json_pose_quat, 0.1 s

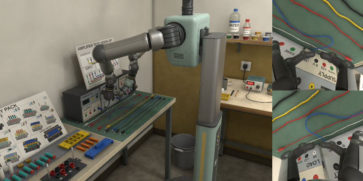R 551 -126 79, 27 1 -96, 41 91 12, 12, tips 0 -16 129, 23 98 133, 0 14 130, -23 97 134. L 565 128 78, 28 -10 -96, -33 92 -19, 12, tips 0 16 129, 23 -100 131, 0 -14 131, -23 -101 130. Base. Camera -408 1434 815, 46 -81 -36, -88 -48 -3
{"right": {"position": [0.551, -0.126, 0.079], "rotation": [0.130, 0.215, 0.967, 0.035], "gripper": 0.012, "thumb": [0.000, -0.016, 0.129], "index": [0.023, 0.098, 0.133], "middle": [0.000, 0.014, 0.130], "ring": [-0.023, 0.097, 0.134]}, "left": {"position": [0.565, 0.128, 0.078], "rotation": [0.129, -0.180, 0.972, -0.076], "gripper": 0.012, "thumb": [0.000, 0.016, 0.129], "index": [0.023, -0.100, 0.131], "middle": [0.000, -0.014, 0.131], "ring": [-0.023, -0.101, 0.130]}, "base": [0.000, 0.000, 0.000]}

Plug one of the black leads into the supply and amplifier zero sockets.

{"right": {"position": [0.512, -0.158, 0.086], "rotation": [0.130, 0.345, 0.930, 0.012], "gripper": 0.014, "index": [0.023, 0.102, 0.129], "middle": [0.000, 0.015, 0.131], "ring": [-0.023, 0.103, 0.129]}, "left": {"position": [0.529, 0.157, 0.085], "rotation": [0.129, -0.308, 0.941, -0.045], "gripper": 0.014, "thumb": [0.000, 0.017, 0.129], "index": [0.023, -0.102, 0.129], "middle": [0.000, -0.014, 0.130], "ring": [-0.023, -0.102, 0.129]}, "base": [-0.001, 0.000, 0.000]}
